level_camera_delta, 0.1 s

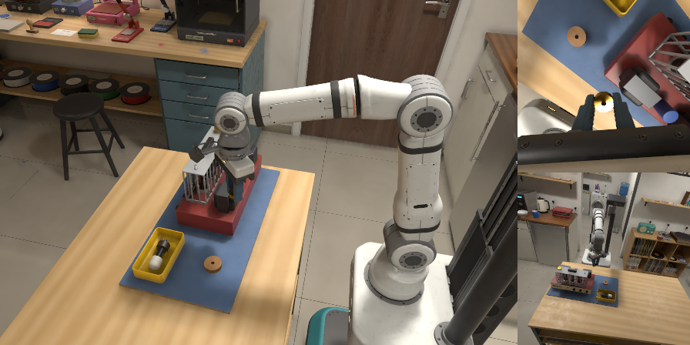R -44 664 706, 0 100 0, -51 0 86, 25. Base. Camera 1698, 1 65 76, 100 -2 0

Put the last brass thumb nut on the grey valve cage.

R462475531501482501489 B500500500
